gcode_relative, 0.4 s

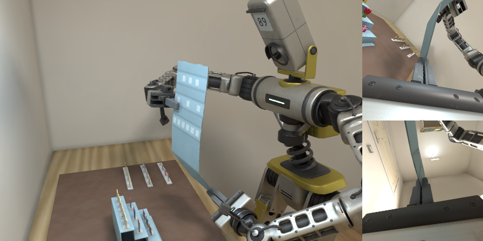R 466 -27 369, 1 100 0, -99 1 -15, 1. L 426 107 134, 7 -99 11, -83 0 56, 2. Base. Camera 856 816 605, -41 -86 -29, -90 43 -2

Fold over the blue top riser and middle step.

T1 G91 G1 X-21.9 Y-0.6 Z-34.2 A-0.3 B-31.6 C0.4 S0.3
T2 G91 G1 X28.2 Y0.6 Z13.5 A-0.1 B15.6 C0.2 S0.0
